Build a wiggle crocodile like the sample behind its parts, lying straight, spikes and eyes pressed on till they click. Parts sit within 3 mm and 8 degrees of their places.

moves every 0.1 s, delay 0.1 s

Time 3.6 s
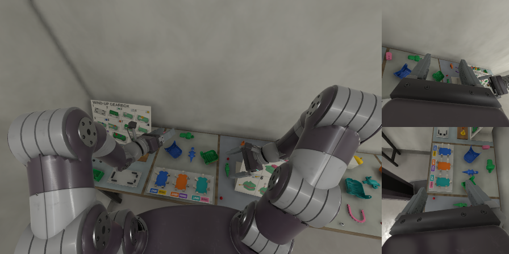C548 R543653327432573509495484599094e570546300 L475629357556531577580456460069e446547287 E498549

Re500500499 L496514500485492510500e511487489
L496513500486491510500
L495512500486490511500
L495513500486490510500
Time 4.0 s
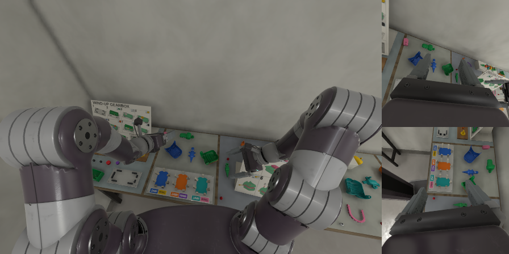C548 R543653327432573509495484599094e570547300 L473635357540555573590462480069e451542283 E498549

L495514499486490509500
L495515499486489507500
L495516499485489505500
L496518499485488503500
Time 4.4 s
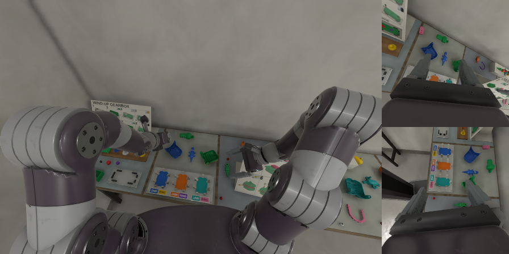C548 R543653327432573509495483599094e570547300 L471642357521574564596471502069e455541282 E498549

L496519500486487501500
L496521500487486498500
L496522501489485497500
L496522502492484495500
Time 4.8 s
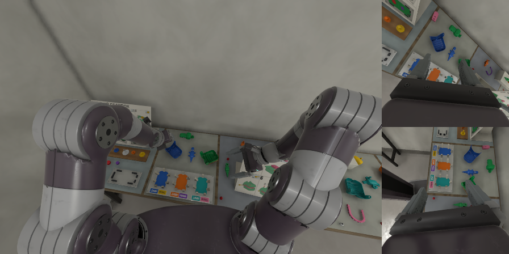C548 R543653327432573509495483599094e570547300 L470651358510586550593474527069e457544288 E498549

L497522502494484493500
L496523502495483493500e502516517
Re501500501 L496524503496483493500e501519514
L497524503496483492500e501518514
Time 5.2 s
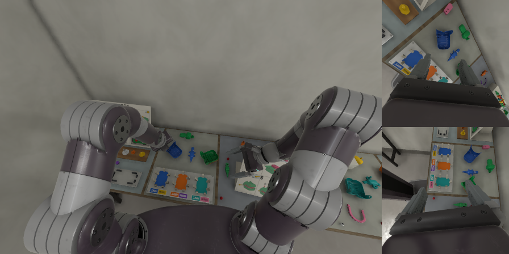C548 R543653327432573509495483599094e570546299 L469661359507590544580469551069e459550295 E498549

L497523503497482492500e501516517
L496524503497482493500e501517517
L496523503497483493500
L497523502496483493500
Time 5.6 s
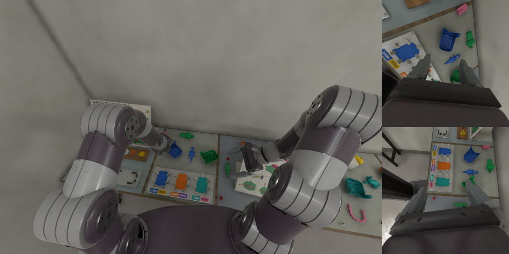C548 R543652327432573509495484599094e570545299 L468671361506591541560464572069e459557302 E498549

L497523502494484493500
L498522501492485492500
L499520500491486491500
L500517500490487490500
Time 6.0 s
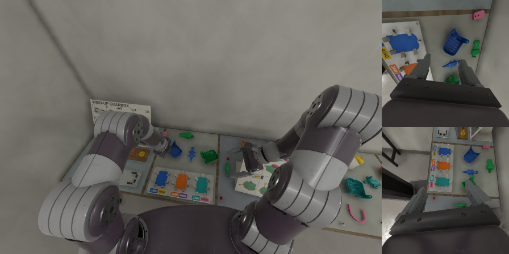C549 R543652327432573509495484599094e569545299 L467681362506594534539467586069e458567306 E498549

L500516500490489489500
L500515500490490487500
L501514500490491487500
L501513500489491487500
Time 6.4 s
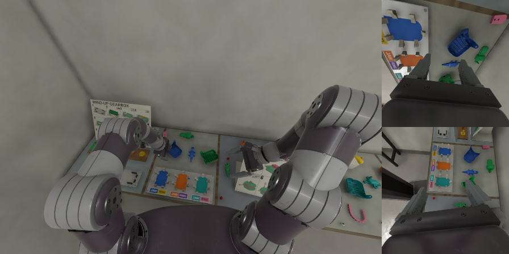C549 R543652327432573509495484599094e569545299 L467689362519596519516478596069e455576310 E498549

L501512500489491487500
L501512499489492487500
L500511499490493489500
L500508499492494492500
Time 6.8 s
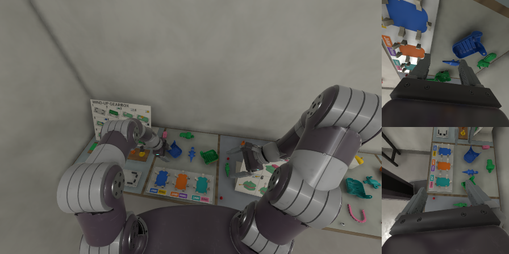C549 R543652327432573509495483599094e570545299 L468695363535593507500493600069e450584316 E498549

L500505499494496494500
L500502499
hold
hold
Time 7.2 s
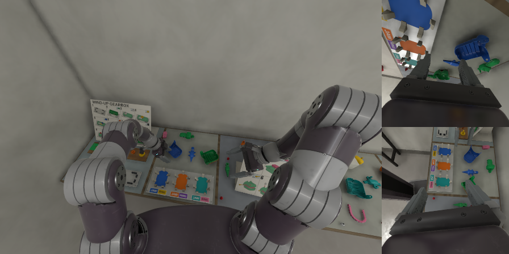C549 R543652327432573509495483599094e570545299 L468697363542591502495500600069e447589319 E498549

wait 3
L499499498
hold
hold
L500499499
hold
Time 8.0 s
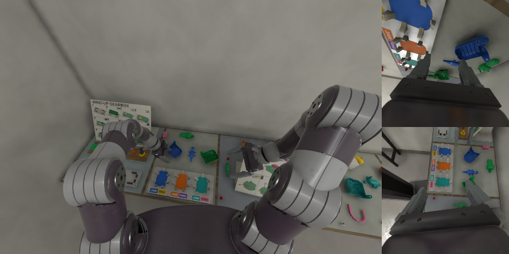C548 R543652327432573509495484599094e570545299 L468697362542591502495500600069e447589319 E498549

B501500499
B508501494
B521503484
B535505473
B546507465
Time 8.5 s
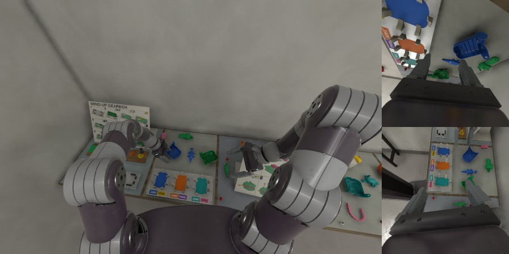C548 R543652328432573509495483598094e569545302 L468696364542591503495499600069e447589322 E498549

B552507461
B553507460
B548507463
B539506470
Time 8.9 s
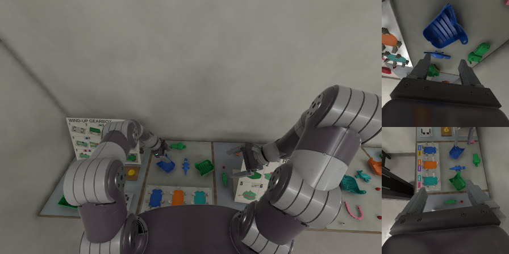C549 R543652327432573509495484599094e570545298 L468697362542591502495500600069e448589318 E498549

B526504480
B512501491
hold
hold
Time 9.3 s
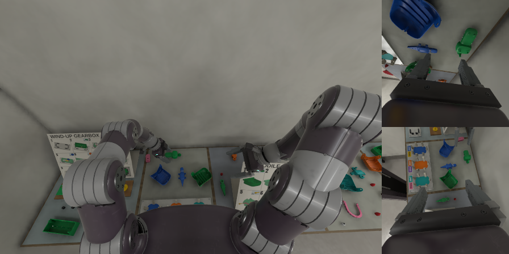C549 R543652326432573509495484599094e570545296 L468697361542591502495500600069e447589316 E498549

hold
hold
hold
hold
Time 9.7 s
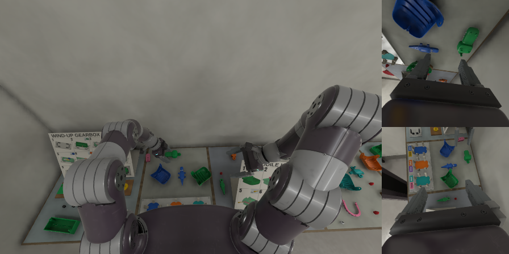C548 R543652327432573509495483599094e570545300 L468697363542591502495500600069e447589320 E498549

hold
hold
L501503503
L502508510
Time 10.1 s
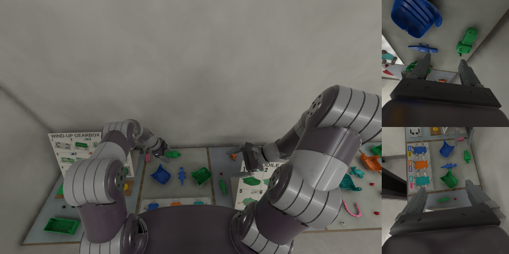C548 R543652327432573509495483599094e570545299 L468697362542591502495500600069e447589319 E498549

L503514518
L504518524
L504517525
L503513523
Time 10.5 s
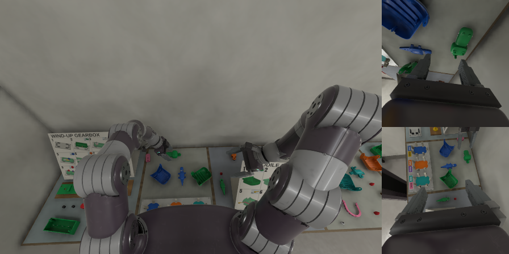C549 R543652327432573509495484599094e570545299 L469703370542591501495501600069e448597324 E498549

L502506516501500500500
L501501509
hold
L500499500
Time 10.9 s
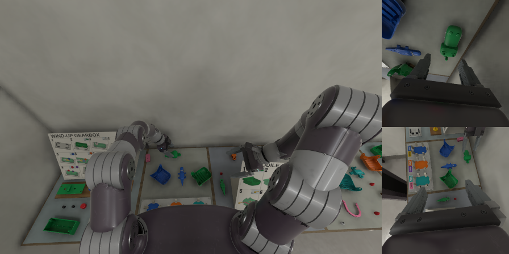C549 R543652327432573509495483599094e570545299 L470706377542591501496500600069e448604327 E498549

hold
hold
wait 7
L501504501
L503509502500501500500
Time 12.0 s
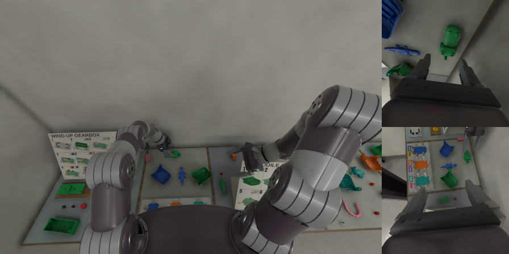C549 R543652327432573509495484599094e570545299 L470707378542591502495500600069e448604328 E498549

L505515502
L507519502
L507521501501501500500
L506519500
